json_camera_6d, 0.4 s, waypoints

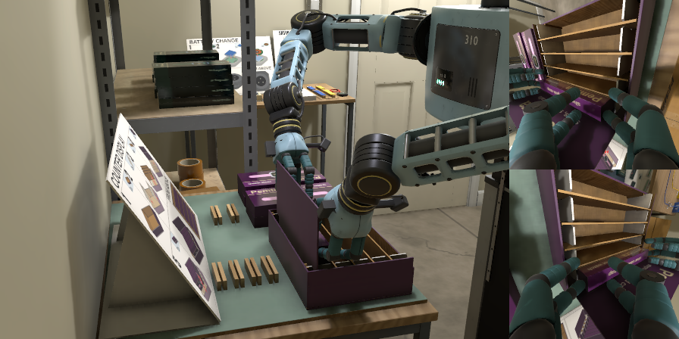R 86 57 1057, 11 94 -32, 19 -33 -92, 37, tips 19 -27 131, 19 27 131, -19 27 131, -19 -21 130. L 129 118 875, -16 56 82, 15 83 -54, 38, tips 19 27 131, 19 -27 131, -19 -27 131, -19 21 131. Base. Camera 525, -2 -94 -34
{"right": {"position": [0.086, 0.057, 1.057], "rotation": [0.975, -0.039, 0.217, 0.192, -0.332, -0.924], "gripper": 0.037, "thumb": [0.019, -0.027, 0.131], "index": [0.019, 0.027, 0.131], "middle": [-0.019, 0.027, 0.131], "ring": [-0.019, -0.021, 0.130]}, "left": {"position": [0.129, 0.118, 0.875], "rotation": [0.975, -0.039, 0.219, 0.153, 0.830, -0.536], "gripper": 0.038, "thumb": [0.019, 0.027, 0.131], "index": [0.019, -0.027, 0.131], "middle": [-0.019, -0.027, 0.131], "ring": [-0.019, 0.021, 0.131]}, "base": [0.000, 0.000, 0.000]}

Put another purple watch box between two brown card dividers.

{"right": {"position": [0.092, 0.017, 1.084], "rotation": [0.973, -0.044, 0.225, 0.208, -0.239, -0.949], "gripper": 0.040, "thumb": [0.019, -0.029, 0.131], "index": [0.019, 0.029, 0.131], "middle": [-0.019, 0.029, 0.131], "ring": [-0.019, -0.028, 0.131]}, "left": {"position": [0.149, 0.066, 0.847], "rotation": [0.975, -0.037, 0.217, 0.151, 0.832, -0.534], "gripper": 0.037, "thumb": [0.019, 0.027, 0.131], "index": [0.019, -0.027, 0.131], "middle": [-0.019, -0.027, 0.131], "ring": [-0.019, 0.026, 0.131]}, "base": [0.000, 0.000, -0.001]}
